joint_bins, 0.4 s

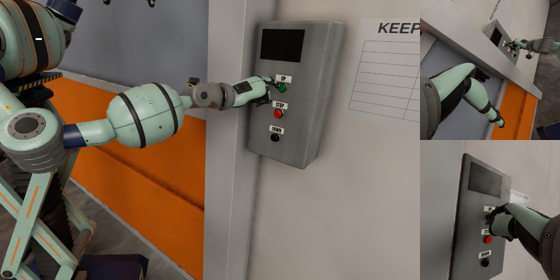R joints 54 36 -47 81 -139 18 -135, 767 -166 1121, 56 57 -60, 76 -7 65, 0, tips 33 78 95, 28 107 122, 6 40 64, -10 38 59. L joints 150 5 -101 94 111 -93 83, 405 -48 1370, -2 21 -98, -100 -10 0, 96, tips 15 12 123, 21 -106 124, 4 -106 125, -13 -107 122. Torso joints 482. Camera 571 -856 1297, 7 92 -39, 100 -7 3

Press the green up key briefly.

118 142 133 144 128 127 132 0 128 128 128 128 129 128 128 128 128 128 128 128 129 126 129 128 129 127 129 255 128 128 128 128 128 128 128 128 128 128 128 128 128
